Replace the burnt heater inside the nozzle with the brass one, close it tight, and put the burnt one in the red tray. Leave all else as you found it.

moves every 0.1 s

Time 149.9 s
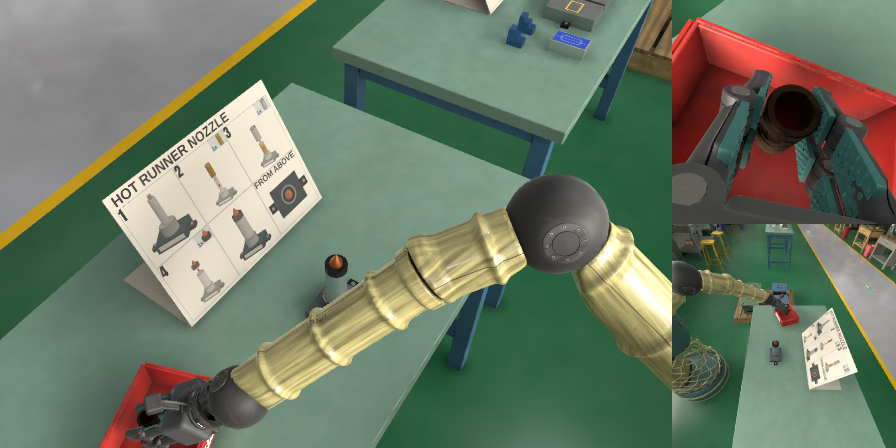C548 R424748363429569513517500598031e563638375

R501518499
R501510499
R501506499
R500503500
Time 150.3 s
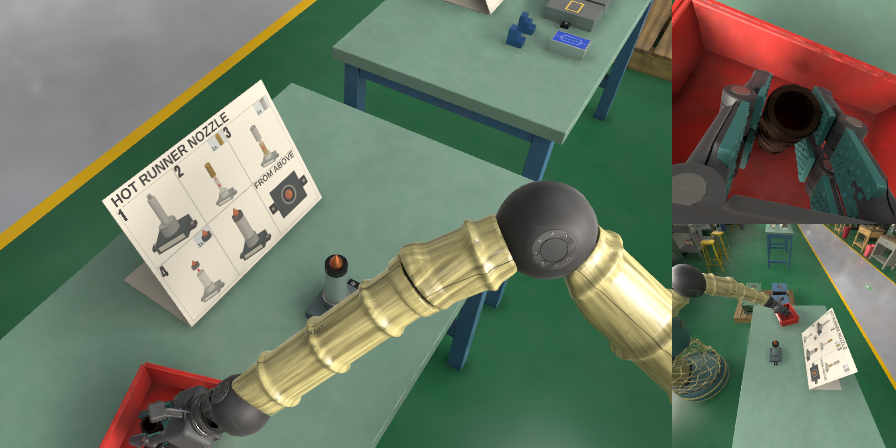C548 R424752363429569513517500598031e561641375

hold
hold
hold
R501501499
R501503499
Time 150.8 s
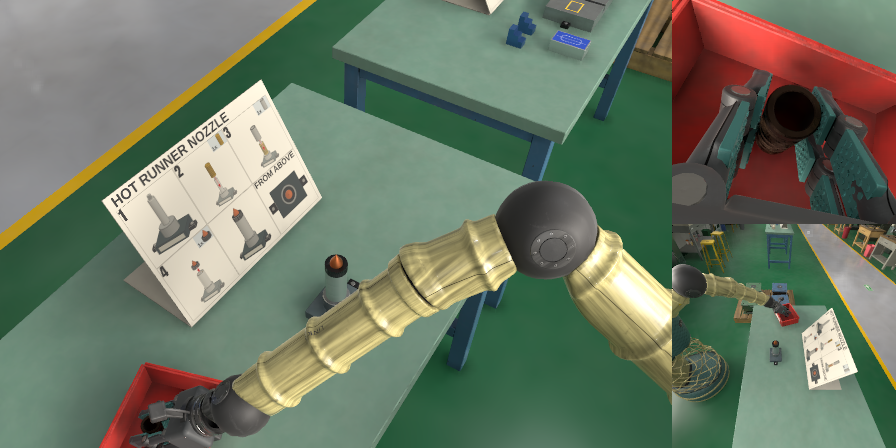C548 R424752363428569513518500598031e561641375

R500499500
R500499500
hold
hold
hold
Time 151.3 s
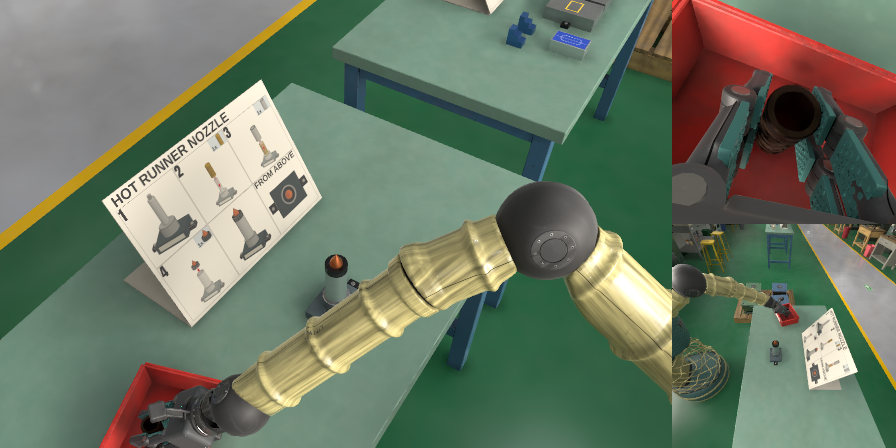C548 R424752363429569513517500598031e561641375

hold
R500500499500500500540
R500500499500500501540
R501500500500500501540
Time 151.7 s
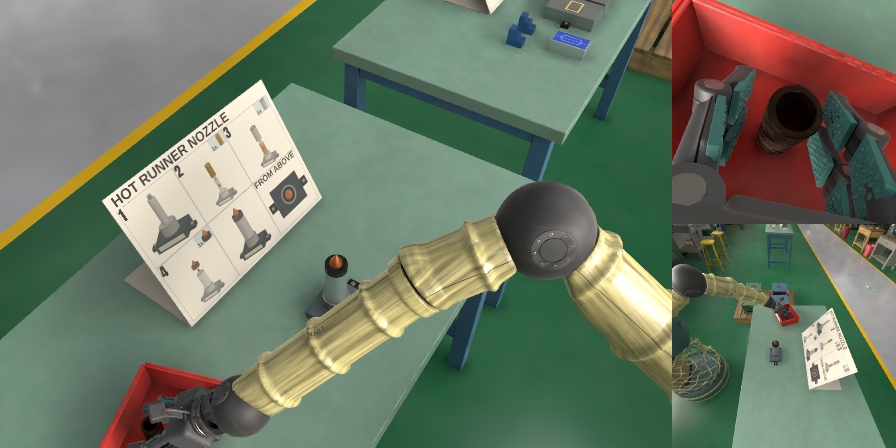C548 R424752363428568513517500598067e561641375

R501500500
hold
hold
R500498500
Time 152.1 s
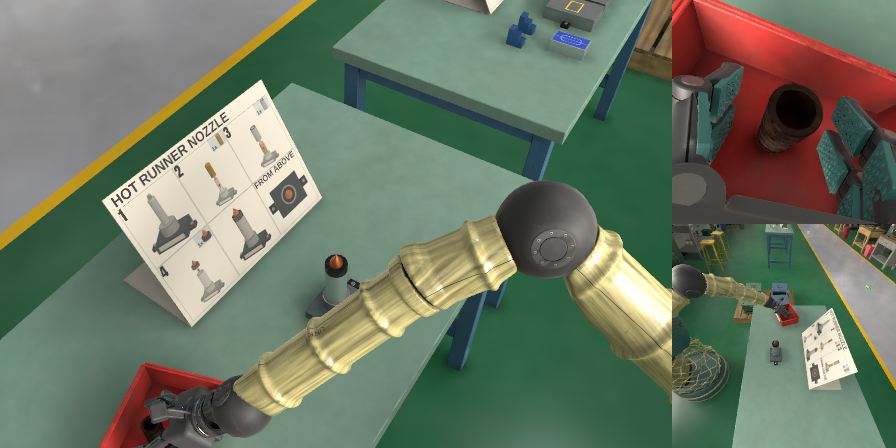C548 R424752363428568513517500598072e561641376

R505490500
R510480498
R517467497e521475498
R522460496e527470499
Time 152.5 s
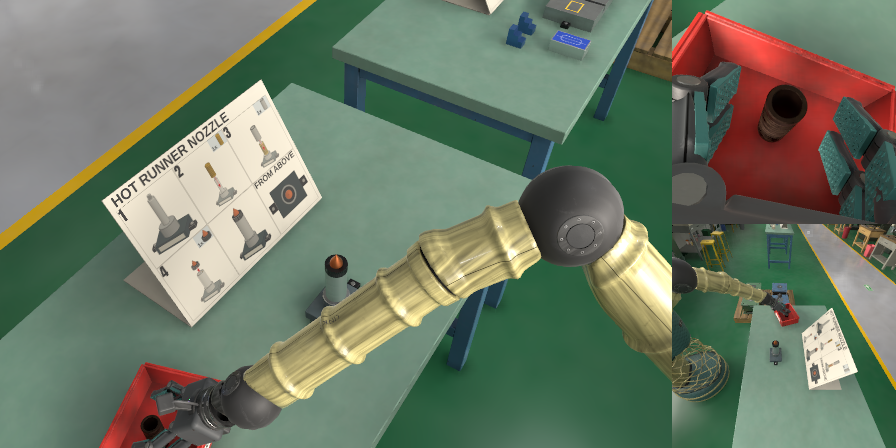C548 R430742362428568513517500598074e566635375

R526457496e532469500
R528458495500500499500e534470502
R530460495e535472503
R529463495e534475504
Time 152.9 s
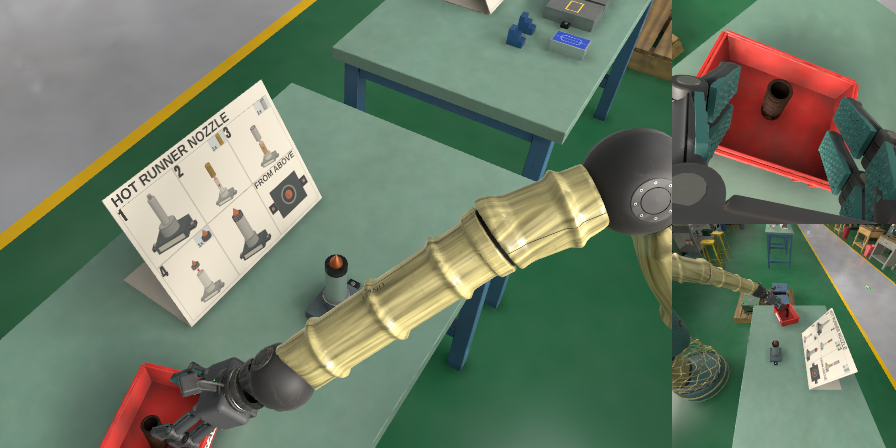C548 R442724360428568513517500598074e581622375

R524471496e528482505
R517479497e520488505
R508490498e510495503
R502498499
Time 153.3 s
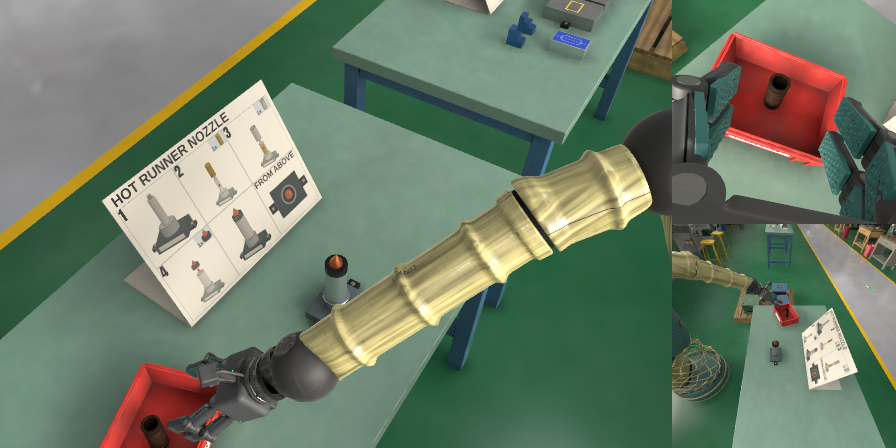C548 R448717358428568512517500599074e590616377

hold
hold
hold
hold
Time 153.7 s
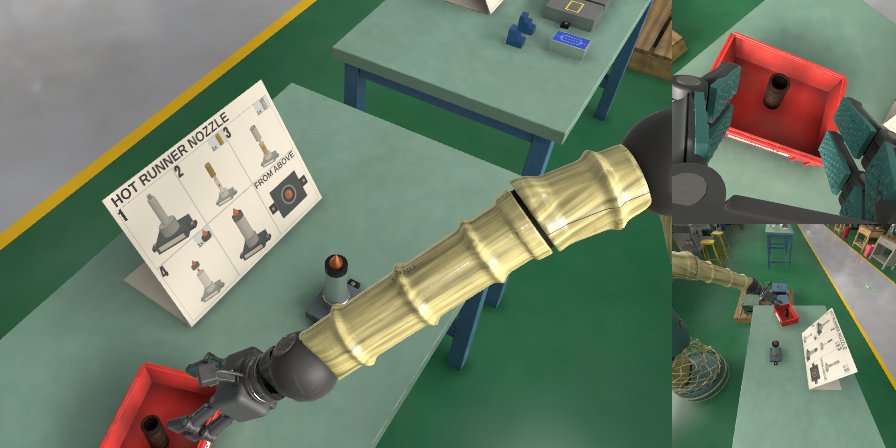C548 R448717358428568513517500598074e590616377

R500500500
hold
hold
hold
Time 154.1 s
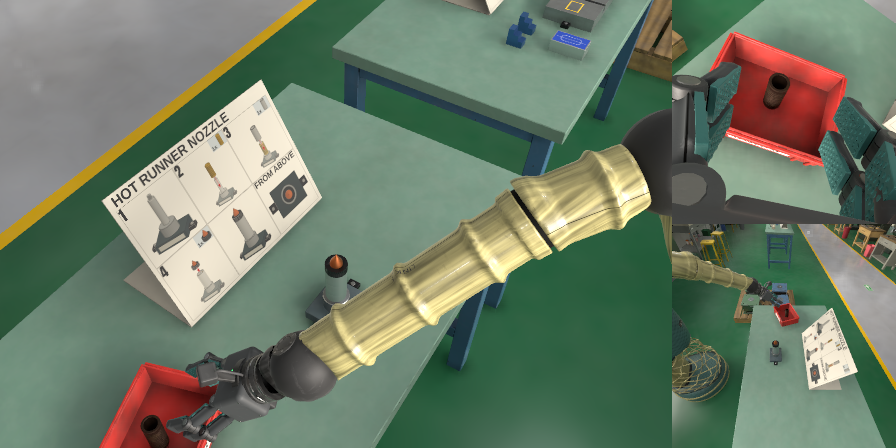C548 R448717359428569513517500598074e590616377

done
